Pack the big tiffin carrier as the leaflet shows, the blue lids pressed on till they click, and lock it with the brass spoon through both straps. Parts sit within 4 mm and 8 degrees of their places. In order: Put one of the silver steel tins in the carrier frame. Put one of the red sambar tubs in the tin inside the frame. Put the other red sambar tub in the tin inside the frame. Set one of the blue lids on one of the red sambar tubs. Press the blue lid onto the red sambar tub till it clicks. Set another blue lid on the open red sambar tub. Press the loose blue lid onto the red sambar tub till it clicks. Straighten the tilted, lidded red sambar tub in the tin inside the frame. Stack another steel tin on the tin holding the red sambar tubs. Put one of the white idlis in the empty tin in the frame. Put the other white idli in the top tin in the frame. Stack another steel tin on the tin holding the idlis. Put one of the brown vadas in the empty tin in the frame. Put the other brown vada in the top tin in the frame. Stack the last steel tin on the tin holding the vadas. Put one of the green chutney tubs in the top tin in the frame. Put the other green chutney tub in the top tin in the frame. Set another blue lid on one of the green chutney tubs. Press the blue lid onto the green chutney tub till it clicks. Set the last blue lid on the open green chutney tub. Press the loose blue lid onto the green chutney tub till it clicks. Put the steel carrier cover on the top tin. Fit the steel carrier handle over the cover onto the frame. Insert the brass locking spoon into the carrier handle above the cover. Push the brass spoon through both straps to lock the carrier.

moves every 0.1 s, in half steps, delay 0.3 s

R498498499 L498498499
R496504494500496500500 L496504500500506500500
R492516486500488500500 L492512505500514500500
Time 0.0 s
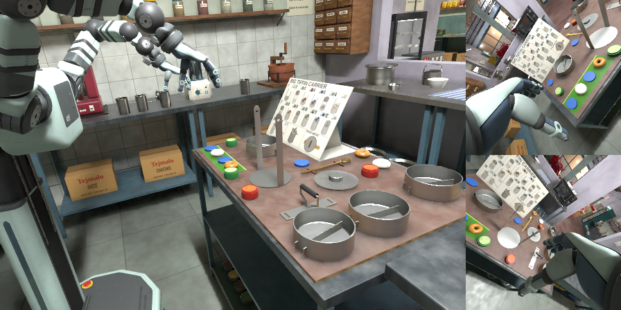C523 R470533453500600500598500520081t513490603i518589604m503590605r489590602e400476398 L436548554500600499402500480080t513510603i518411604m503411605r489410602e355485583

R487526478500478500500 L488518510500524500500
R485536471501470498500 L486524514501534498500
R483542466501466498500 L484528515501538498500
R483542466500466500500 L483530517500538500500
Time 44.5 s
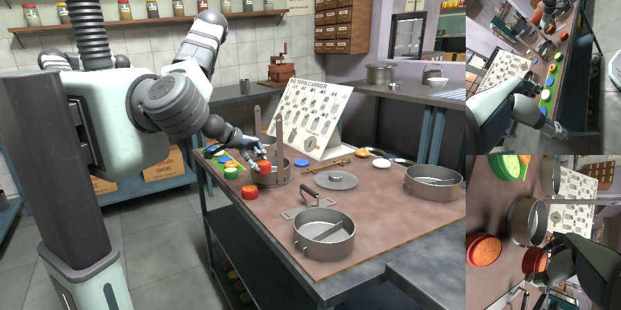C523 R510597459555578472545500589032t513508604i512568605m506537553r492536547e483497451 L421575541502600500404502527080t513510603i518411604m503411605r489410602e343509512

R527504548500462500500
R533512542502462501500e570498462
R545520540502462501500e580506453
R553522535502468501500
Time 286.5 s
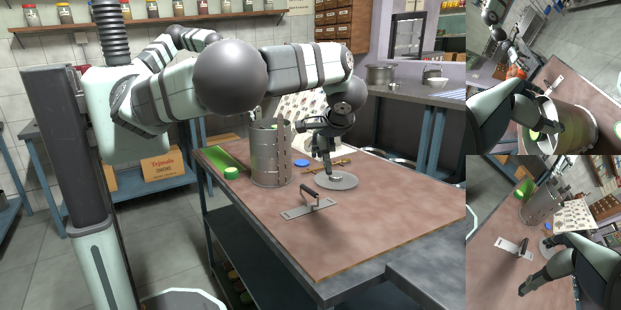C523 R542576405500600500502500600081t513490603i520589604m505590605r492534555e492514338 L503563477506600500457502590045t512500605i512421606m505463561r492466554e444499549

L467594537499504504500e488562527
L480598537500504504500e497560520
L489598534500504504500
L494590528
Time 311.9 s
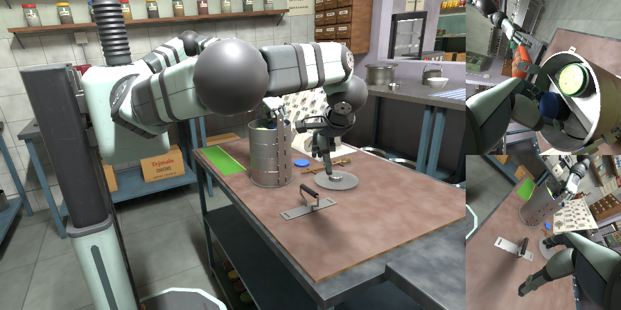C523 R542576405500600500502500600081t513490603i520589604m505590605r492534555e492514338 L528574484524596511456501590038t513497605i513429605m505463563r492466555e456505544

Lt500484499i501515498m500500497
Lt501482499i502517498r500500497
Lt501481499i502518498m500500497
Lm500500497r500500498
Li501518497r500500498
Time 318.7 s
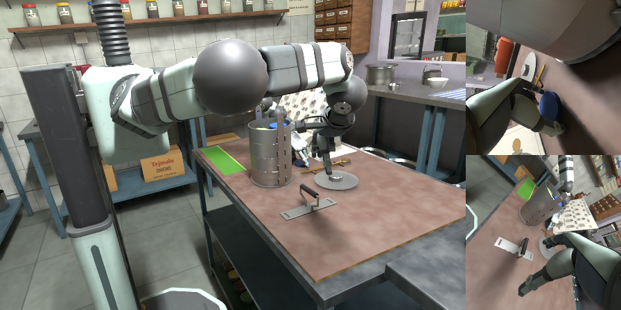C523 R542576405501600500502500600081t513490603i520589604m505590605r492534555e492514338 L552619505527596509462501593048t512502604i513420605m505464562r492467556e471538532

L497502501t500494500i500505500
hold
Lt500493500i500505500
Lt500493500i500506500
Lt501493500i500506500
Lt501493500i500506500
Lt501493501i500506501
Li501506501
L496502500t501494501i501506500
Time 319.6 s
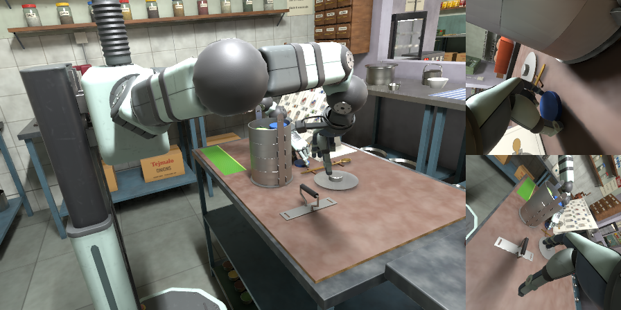C523 R542576405500600500502500600081t513490603i520589604m505590605r492534555e492514338 L552619505527596509462501593041t511498604i512424605m505464562r492467556e471538532

Li501503500
Lt501500500i500499500
Lt502493500i501505500m500500499r500500499
Lt502486499i501512499m500500497r500500497
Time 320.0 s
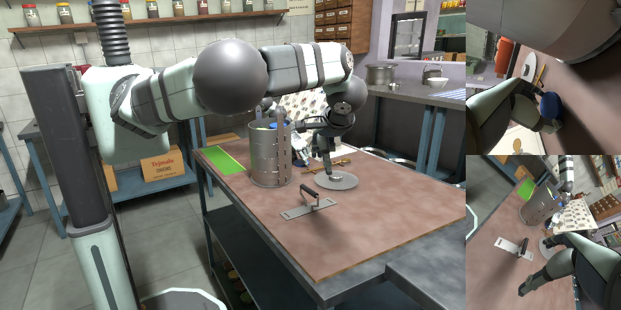C523 R542576405500600500502500600081t513490603i520589604m505590605r492534555e492514338 L552619505527596509462502593036t511495604i512428606m505464562r492467556e471538532

Lt502482499i502516499
Lm500500497
Lt502480498i502518498m500500497r500500498
Lr500500498
Lm500500497r500500498
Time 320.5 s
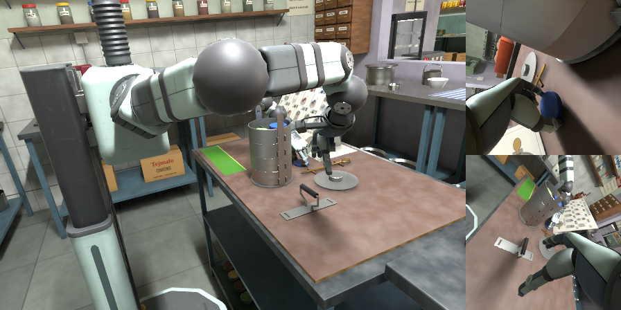C523 R542576405500600500502500600081t513490603i520589604m505590605r492534555e492514338 L552619505527596509462501593034t512493604i512430605m505463560r492467553e471538532

Lr500500498
hold
Lm500500498r500500498
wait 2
L496478500m500499498r500499499
L494448500
L494416498e490452520
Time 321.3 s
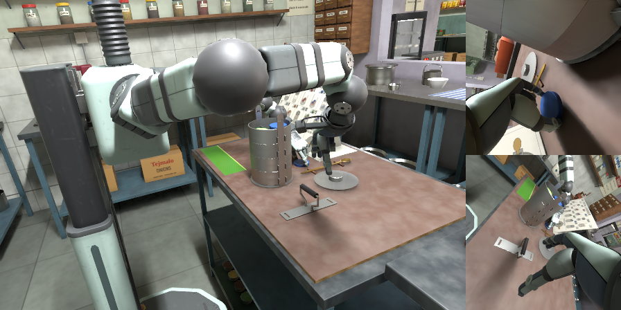C523 R542576405500600500502500600081t513490603i520589604m505590605r492534555e492514338 L552619505527596509462502593033t512493605i513430605m505463554r492467549e471538532

L491398495500498500500
L490388492r500499499
L489388489499498502500
L488392487499498502500
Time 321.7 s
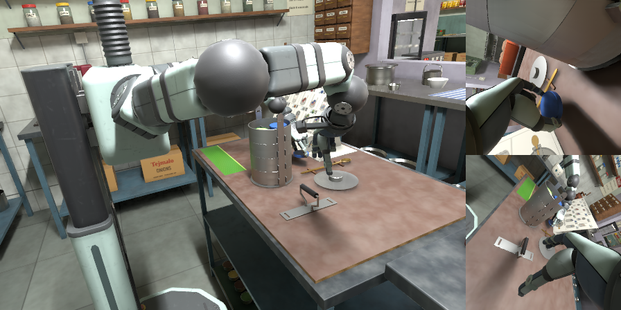C523 R542576405500600500502500600081t513490603i520589604m505590605r492534555e492514338 L552609505527596509462502593034t512493605i513430606m505462553r492466548e470531535

L486392486500496500500
L477394481e476446506
L465402474500498500500
L448418461500498500500
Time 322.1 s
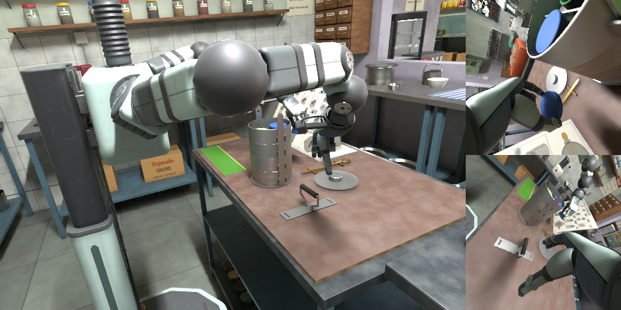C523 R542576405500600500502500600081t513490603i520589604m505590605r492534555e492514338 L550582502526596510461501592034t512492605i513430606m505462553r492465547e465516537

L431438451500496500500
L416462445
L408480444497498501500
L404498449497498501500e468492522
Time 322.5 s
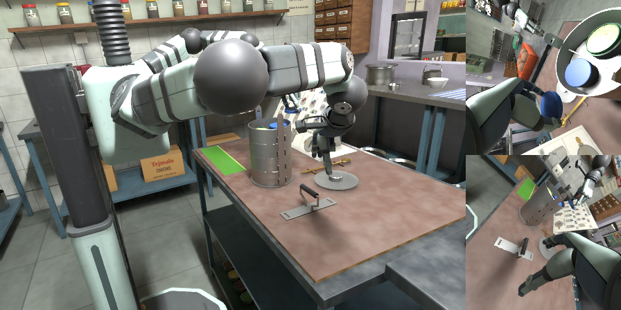C523 R542576405500600500502500600081t513490603i520589604m505590605r492534555e492514338 L543564496526596510459502591034t512492605i513430606m505462553r492465547e459504540

L406510454500498500500e475500521
L422522464500498500500
L443530474t503481498r500499500
L472534489
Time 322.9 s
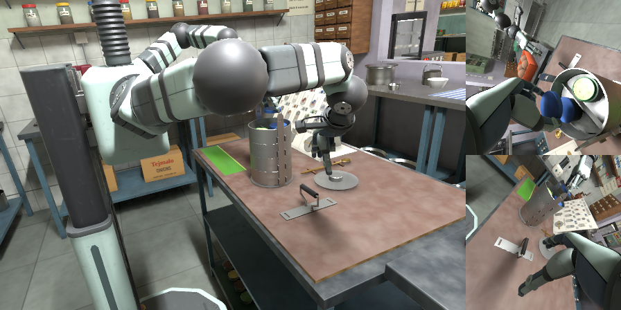C523 R542576405500600500502500600081t513490603i520589604m505590605r492534555e492514338 L521559482526596510457502590034t512492605i513430606m505462553r492465547e450498545

L494530500
L501518503
L499506502
hold
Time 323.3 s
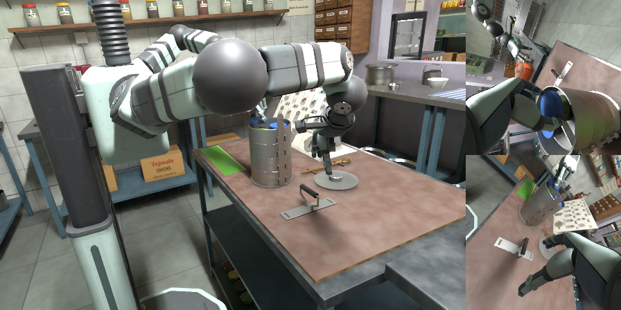C523 R542576405500600500502500600081t513490603i520589604m505590605r492534555e492514338 L512566478526596511456502590034t513493605i513430606m505462553r492464547e448500547

hold
L499508502502498501500
L501518503
L502520501502500501500
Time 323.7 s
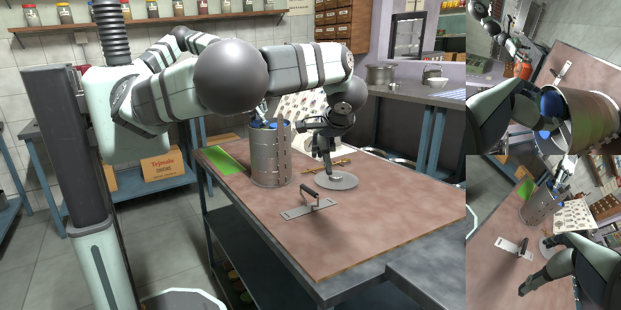C523 R542576405500600500502500600081t513490603i520589604m505590605r492534555e492514338 L512567478526596511456502590034t513493605i513430606m505462553r492464547e449501547

L500516500
L497514501
L496512500
L496508500t500481498
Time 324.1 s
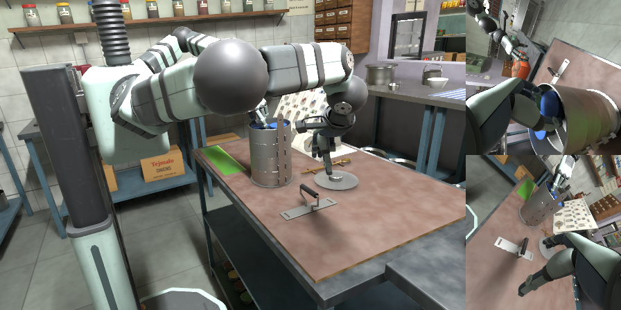C523 R542576405500600500502500600081t513490603i520589604m505590605r492534555e492514338 L513571478525596512455500589034t513493605i513430606m505462553r492464547e450502546

L497502501
hold
hold
hold
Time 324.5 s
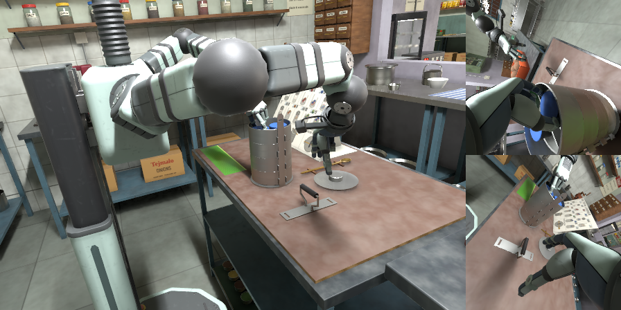C523 R542576405500600500502500600081t513490603i520589604m505590605r492534555e492514338 L513573478525596512455500589034t513493605i513430606m505462553r492464547e451503546

Lt501486499i501514499
Lt500495500i500505500
Lt500501500i500499500
hold
Lt500501500i500499500
hold
Lt500503500i500497500
Lt500505500i500495500m500501503r500501502
Lt500504500m500500505r500501504
Lm500500506r500501504
Lm500500505r500501505
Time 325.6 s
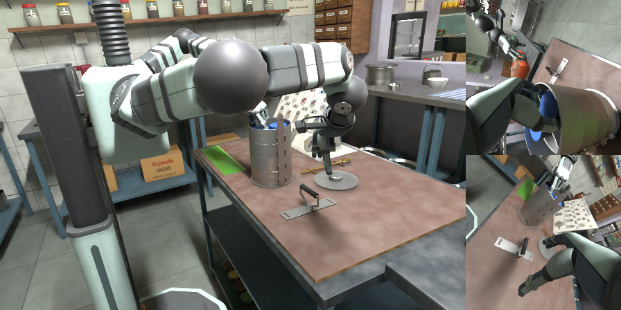C523 R542576405500600500502500600081t513490603i520589604m505590605r492534555e492514338 L513573478525596512455500589038t512495605i513427606m505462553r492464547e451503546

Lm500500504r500501504
Lm500501503r500501504
Lm500500502
L497496501
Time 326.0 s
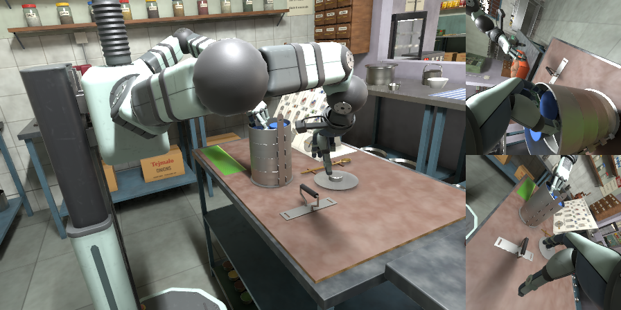C523 R542576405500600500502500600081t513490603i520589604m505590605r492534555e492514338 L513573478525596512455500589044t512499605i513423606m505463559r492465552e451503546

L497486501m500500501
L496476500
L496482500
hold
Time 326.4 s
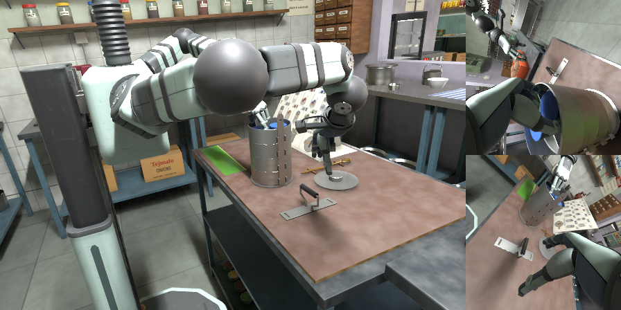C523 R542576405500600500502500600081t513490603i520589604m505590605r492534555e492514338 L513573478525596512455500589044t512499605i513423606m505463562r492466556e451503546

hold
Lt501499500i500501500
Lt501496500i500504500
Lt500492500i500508500
Lt500490500i500510500
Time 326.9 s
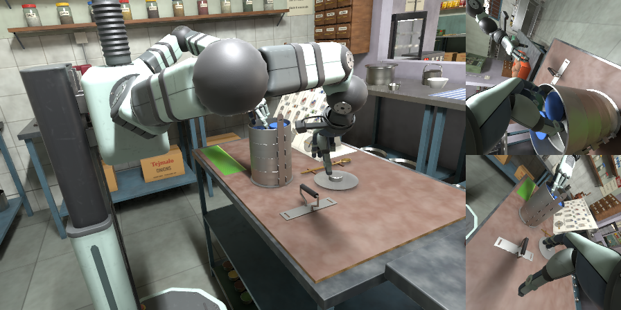C523 R542576405500600500502500600081t513490603i520589604m505590605r492534555e492514338 L513570478525596512455500589043t512499605i513423606m505464562r492466556e450501546

Lt500489500i500511500
Lt500491500i500504500
Lt500493500i500505500
Lt500499500i500504500
Li500501500
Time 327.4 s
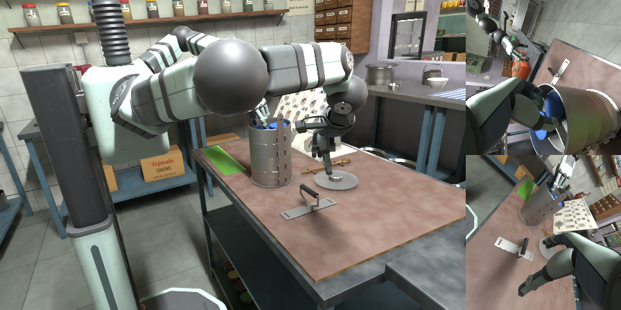C523 R542576405500600500502500600081t513490603i520589604m505590605r492534555e492514338 L513570478525596512455500589028t513489605i513433606m505464562r492466556e450501546

Lt501491498i501511498m500500499r500500499
Lt500499500i500501500m500500501r499500500
Lt500495499i500506499m500499500r500500499
Lt499503501i499496501m500500501r500500501
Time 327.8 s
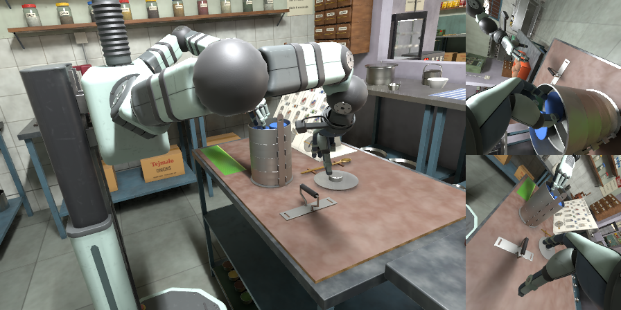C523 R542576405500600500502500600081t513490603i520589604m505590605r492534555e492514338 L513570478525596512455500589021t513485605i513438606m505464562r492466556e450501546

hold
hold
hold
hold
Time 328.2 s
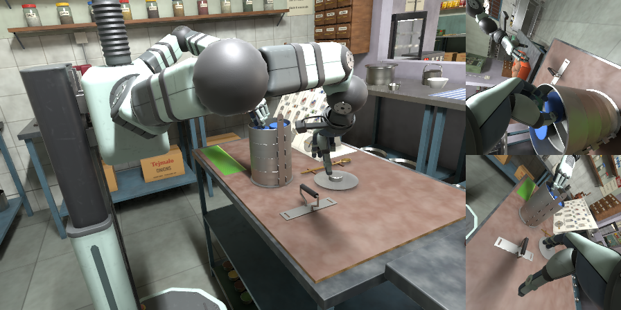C523 R542576405500600500502500600081t513490603i520589604m505590605r492534555e492514338 L513570478525596512455500589016t513481604i513441605m505463562r492466555e450501546

L497504501
L497508501
L497512501
L497518503
L499524504t501499500i500498500
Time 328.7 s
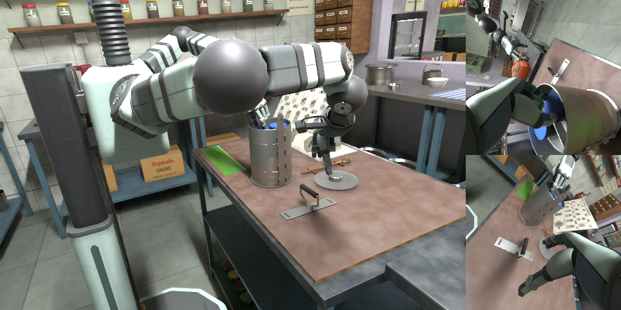C523 R542576405500600500502500600081t513490603i520589604m505590605r492534555e492514338 L513570478525596512455500589019t512483605i513439606m505464563r492466556e450501546

L499528504
L498530506t502497499
L500526506i501497500
L498518506i501496500
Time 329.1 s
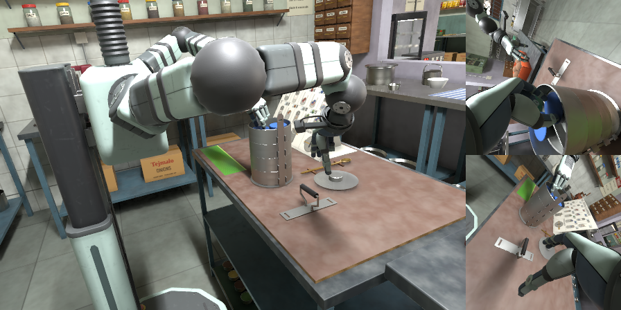C523 R541576405501600500502500600081t513490603i520589604m505590605r492534555e492514338 L513571477526596512455501589019t511484605i512441605m505464563r492466556e450502546

L498506506t503498500i501494500
L496496505t503503501i501490501e500504500
L497486503t503508501i501485501
L496486500t501512500i501483499
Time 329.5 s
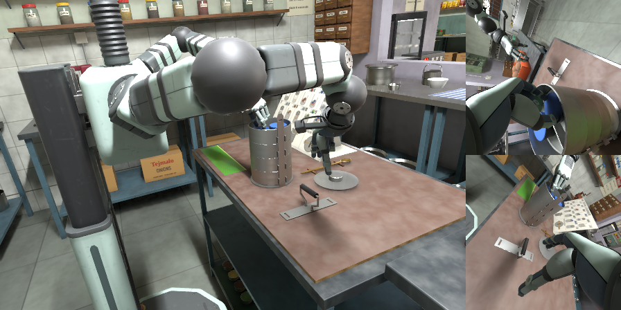C523 R542576405501600500502500600081t513490603i520589604m505590605r492534555e493514339 L513571478526596512455501589020t511484604i513440605m505464563r492466556e451502546

Lt499513500i500490500
Lt498512500i499493500
Li499498501
hold
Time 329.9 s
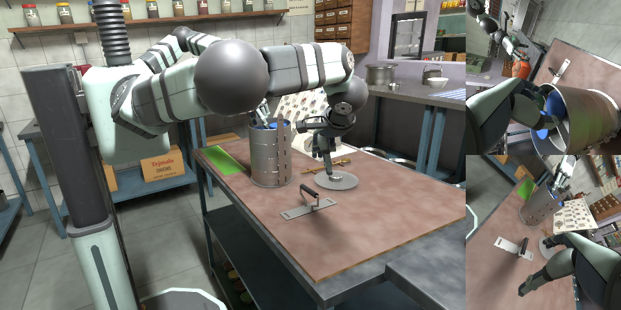C523 R542576405500600500502500600081t513490603i520589604m505590605r492534555e492514338 L513569478525596512455500589033t515490605i514425605m505464563r492466556e450501546

hold
hold
L496508500
L496516500
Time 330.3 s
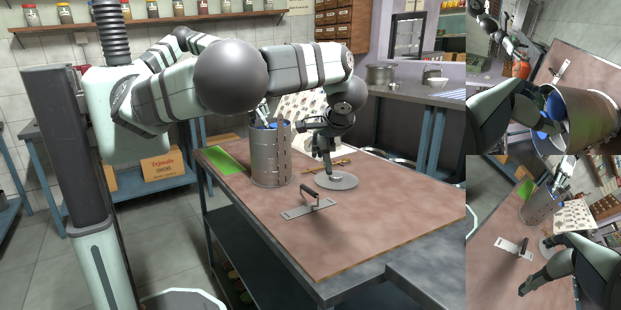C523 R542576405500600500502500600081t513490603i520589604m505590605r492534555e492514338 L513569478525596512455500589048t513502605i513419606m505464563r492466556e450501546

L497520501
L497518501
L496512500
hold
hold
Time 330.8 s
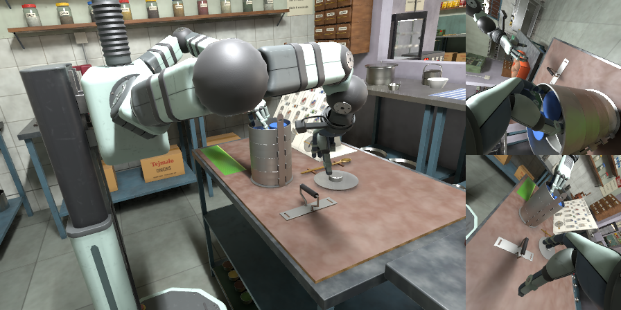C523 R542576405500600500502500600081t513490603i520589604m505590605r492534555e492514338 L513572478525596512455500589048t513502605i513419606m505464563r492466556e451503546

Lt500499500
Lt501496500i500503500
hold
Lt500497500i500503500
Lt500497500i500503500
Lt500497500
Lt500497500i500503500
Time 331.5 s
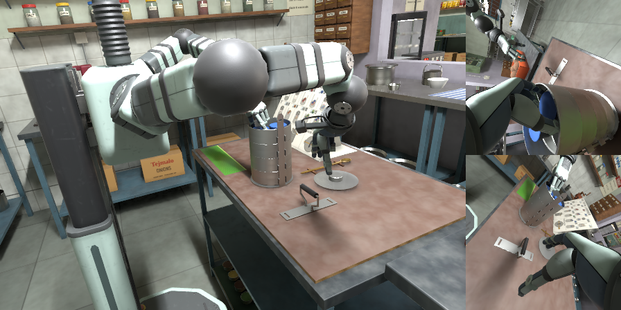C523 R542576405500600500502500600081t513490603i520589604m505590605r492534555e492514338 L512574478525596512455500589042t513498605i513422606m505464563r492466556e451503547

Lt500497500i500503500
Lt500497500
Li500503500
Lt500497500
Lt500502500i500503500
Lt500496500i500504500m500500499r500500499
Lt500489499i500511499m500500497r500500497
Lt501482498i501515498
Li501515499m500500497
Lt501481498i502518498m500500497r500500498
Li501518498r500500498
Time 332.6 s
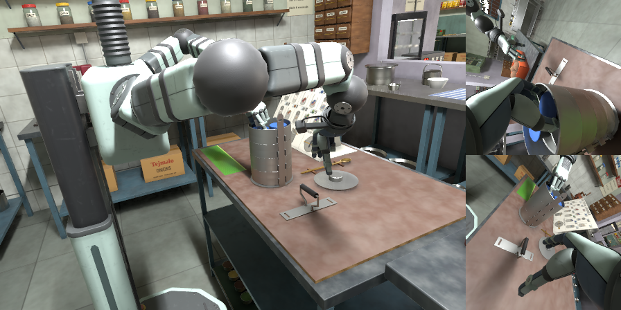C523 R542576405500600500502500600081t513490603i520589604m505590605r492534555e492514338 L513574478525596512455500589034t513493605i513429606m505463562r492466555e451503547

Lm500500497r500500498
Lr500500498
L497496501
L497480501m500500498r500500498
L499464502
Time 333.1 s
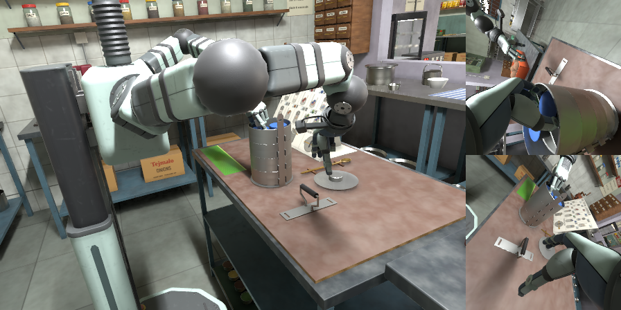C523 R542576405500600500502500600081t513490603i520589604m505590605r492534555e492514338 L512574478525596512455500589033t513492605i512429605m505463557r492466551e451503547

L497458501m500500498r500499498
L497460501
L497474501
Lt500482498m500499499r500499499
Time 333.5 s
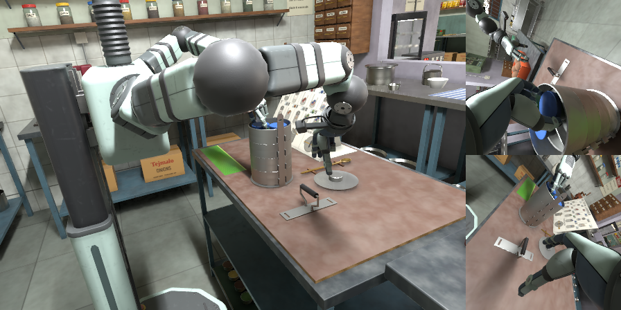C523 R542576405500600500502500600081t513490603i520589604m505590605r492534555e492514338 L513570478525596512455500589033t513492605i512429605m505463555r492466549e450501546

hold
hold
hold
L495512502
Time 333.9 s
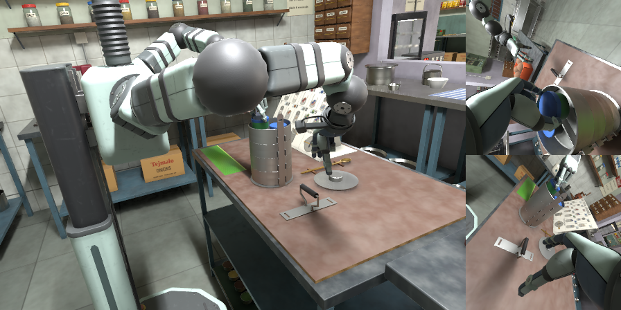C523 R542576405500600500502500600081t513490603i520589604m505590605r492534555e492514338 L513565478525596512455500589033t513492605i512429605m505463553r492465548e448498546

L494524504
L496530505
L497528501e511524504
L496526499
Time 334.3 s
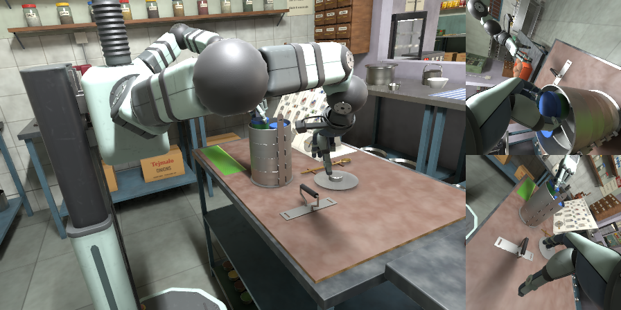C523 R542576405500600500502500600081t513490603i520589604m505590605r492534555e492514338 L512567478525596512455500589033t512492605i512429605m505462553r492464547e448499546

L497520501
L496510500
hold
L497498501
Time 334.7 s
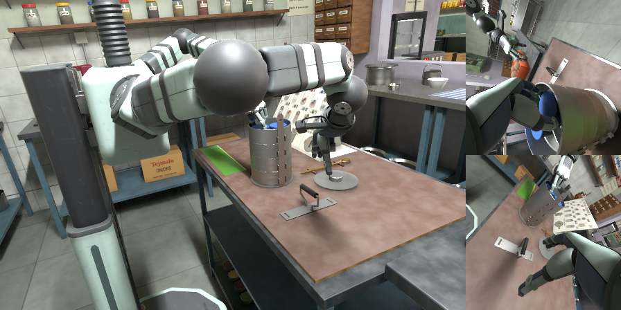C523 R542576405500600500502500600081t513490603i520589604m505590605r492534555e492514338 L512573478525596512455500589033t512492605i512429605m505462553r492464547e450503547

hold
hold
hold
Lt500491499i501509499
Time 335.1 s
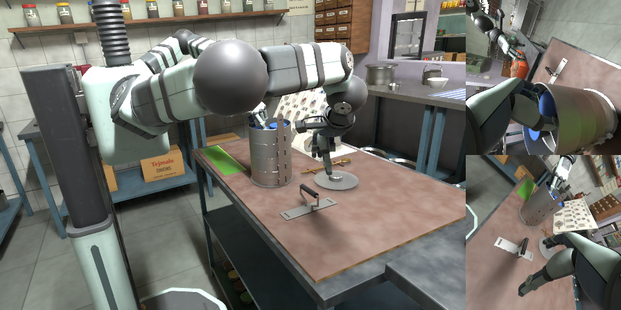C523 R542576405500600500502500600081t513490603i520589604m505590605r492534555e492514338 L512574478525596512455500589033t512492605i512429605m505462553r492464547e451504547

Lt501500500i500501500
Lt500501500i500499500
hold
Lt499500500i500499500
L497500501t500501500i500499500
Lt500502500i500498500
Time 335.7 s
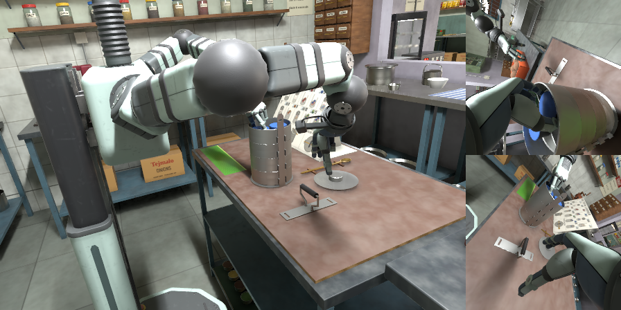C523 R542576405500600500502500600081t513490603i520589604m505590605r492534555e492514338 L512574478525596512455500589036t513493605i512428605m505462553r492464547e451504547

hold
R502502511500504500500t500505501i500492501m500496500 L497488501i500499500m500500501r500500501
R512510530500508500500t500508501i500489501m500493500 L497466503m500501505r500501504
R523518553500516500500t500511501i500487501m500490500 L493450508m500500505
R533524572500522500500t500510501i500494500m500489500 L487446518499498502500m500500505r500501505
R537528582500526500500i500495500m500494500e552498556 L474456540498494506500m500500505r500501504
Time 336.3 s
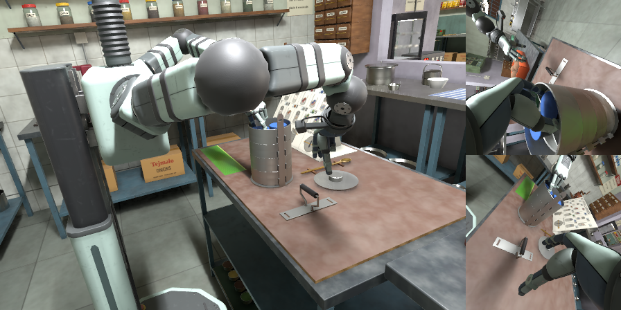C523 R543577407500600500504500600081t513492603i520584605m505588605r492534555e493514339 L512572478525596512455500589039t512495605i512425605m505462554r492464548e450503547

R539530589500528500500m500495500 L462472562495492507500r500501504
R539530589501528498500t500498499m500499500 L453490580495490509500
R537530589501528498500t500507500i500493500m500491499r500500499 L450502588495490509500m500500501e424532548
R538532587501528498500t500499499i500500501m500499500r500499500 L452508593495490509500
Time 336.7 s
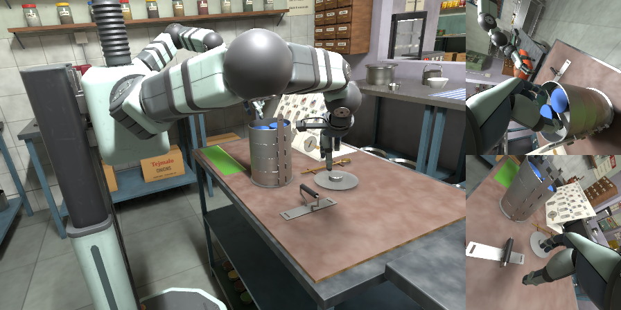C523 R551583422499600500521500598059t513504606i520575605m505577605r492534555e501512348 L509562484522597512453500588039t513496605i512425605m505463560r492466554e443498549

R539534585500526500500t500501499i500501500m500499500r500500501 L458514595494490511500
R540532586500526500500r500500501 L465518594494488511500
R540532586501528498500 L470524596494488511500
R536532580501526498500 L473526595495488509500
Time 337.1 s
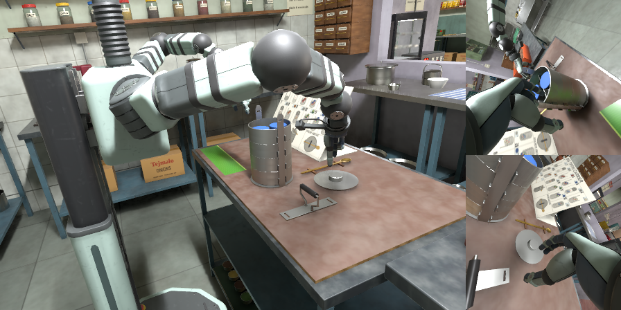C523 R559590442500600500540501592054t513506605i520571606m505572605r492534555e512513364 L498563504515598509446501584039t513496605i512425605m505463562r492466555e426504560

R532538570501522498500 L475528595493488508500
R522544549501516498500 L477530596492488510500
R512548524503510499500 L477528596494490511500
R506538507 L479524584495490509500
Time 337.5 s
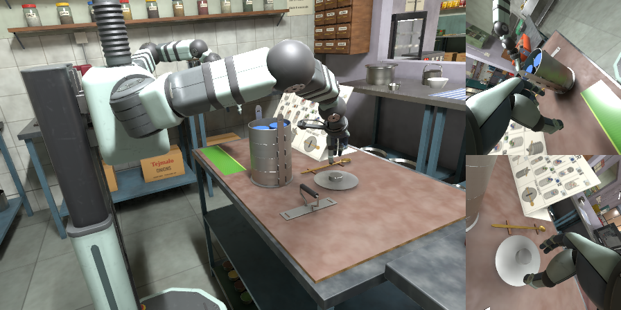C523 R568598460499600499557501582056t513505604i520573605m505573605r492534556e519518384 L492569526508600504438501579039t513496605i512425605m505463562r492466555e412512564

L482518564496492505500
R499502497500500500500 L488510538499494504500
L494504515
hold
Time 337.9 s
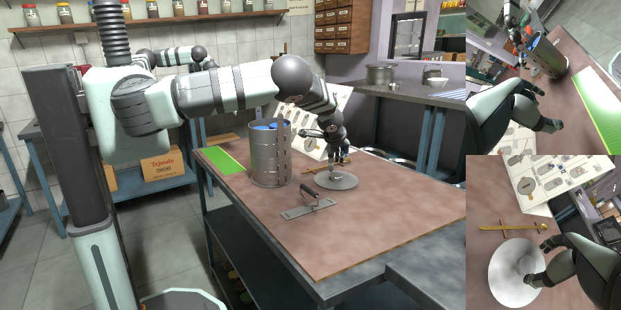C523 R571607466500600500562500578056t513505604i520573605m505573605r492534556e520525394 L487575546501600499432502574039t513496605i512425605m505463562r492466555e405517566

hold
hold
hold
hold
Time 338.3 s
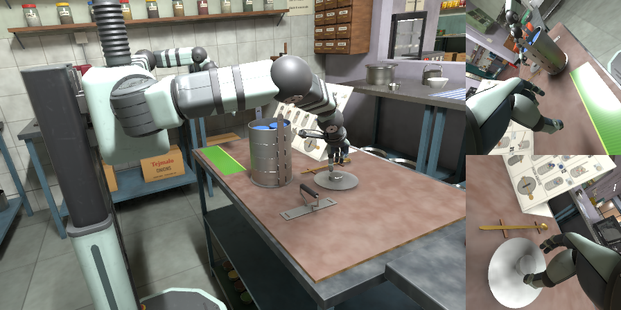C523 R571607466499600500562500578056t513505604i520573605m505573605r492534556e521525395 L486576549500600498431501572039t513496605i512425605m505463562r492466555e405518566

R498498495 L500496496
L500496494
hold
R499498497
Re501508503
hold
